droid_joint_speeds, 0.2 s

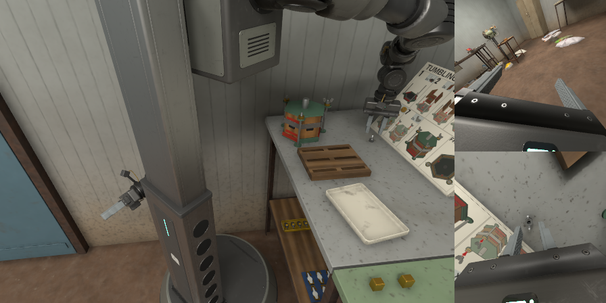R joints 74 26 -111 57 -59 2 102, 591 -316 900, -1 0 -100, -39 92 1, 34. L joints -4 -4 138 17 58 39 -160, -284 220 747, -99 -1 -14, 8 77 -63, 110. Torso joints 931. Base. Camera -399 -533 1422, 57 59 -57, 70 -71 -5

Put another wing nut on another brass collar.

[-0.05, -0.04, -0.01, -0.19, 0.05, 0.07, -0.06, 0.69, 0.00, 0.00, -0.01, 0.00, 0.01, 0.00, 0.01, 0.00, 0.000, 0.000, 0.000, 0.00]
